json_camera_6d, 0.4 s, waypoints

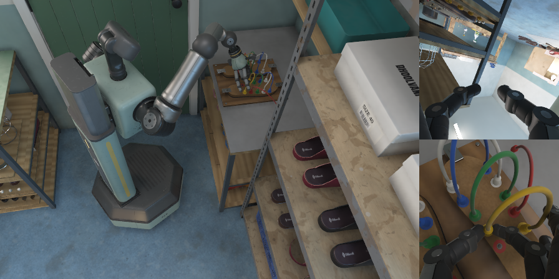R 196 -306 1679, 46 70 55, -34 71 -62, 7, tips 0 -14 144, 23 77 145, 0 10 146, -23 77 145. L -697 -26 1982, -70 62 -35, 68 73 -8, 21, tips 0 20 145, 23 -101 130, 0 -19 147, -23 -102 129. Base. Camera 2089, 4 -54 -84
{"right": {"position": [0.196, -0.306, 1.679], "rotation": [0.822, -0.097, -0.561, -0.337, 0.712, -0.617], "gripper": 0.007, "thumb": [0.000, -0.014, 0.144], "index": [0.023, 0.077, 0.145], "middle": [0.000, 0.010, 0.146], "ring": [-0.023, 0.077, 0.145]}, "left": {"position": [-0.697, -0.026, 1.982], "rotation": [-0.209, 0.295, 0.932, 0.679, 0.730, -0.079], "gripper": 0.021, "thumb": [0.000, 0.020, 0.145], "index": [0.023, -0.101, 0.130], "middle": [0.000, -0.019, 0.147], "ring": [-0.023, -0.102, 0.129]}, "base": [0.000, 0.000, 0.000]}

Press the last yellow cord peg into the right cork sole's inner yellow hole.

{"right": {"position": [0.197, -0.300, 1.687], "rotation": [0.822, -0.097, -0.561, -0.336, 0.712, -0.616], "gripper": 0.000, "thumb": [0.000, 0.001, 0.137], "index": [0.023, 0.077, 0.145], "middle": [0.000, -0.013, 0.134], "ring": [-0.023, 0.077, 0.145]}, "left": {"position": [-0.697, -0.026, 1.982], "rotation": [-0.210, 0.296, 0.932, 0.679, 0.730, -0.079], "gripper": 0.021, "thumb": [0.000, 0.020, 0.145], "index": [0.023, -0.103, 0.129], "middle": [0.000, -0.018, 0.147], "ring": [-0.023, -0.102, 0.129]}, "base": [0.000, 0.000, 0.000]}
